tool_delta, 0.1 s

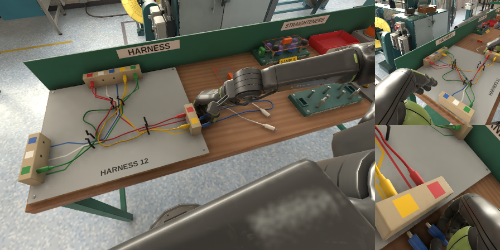R 61 489 350, -1 99 -11, -69 8 72, 5, tips 17 33 106, 18 61 108, 7 44 74, -10 40 66, -22 39 60. L -564 229 97, 60 79 -12, -29 8 -95, 96, tips 15 12 123, 21 -106 124, 4 -106 125, -13 -107 122, -28 -104 102. Base. Head -23 57. Camera 487, 0 84 55, 100 0 0

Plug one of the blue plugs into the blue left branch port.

R501500488500500500496t500501500i500495500m500500500r500500500l500500500 L500500500500500500500 B500500500 E500500
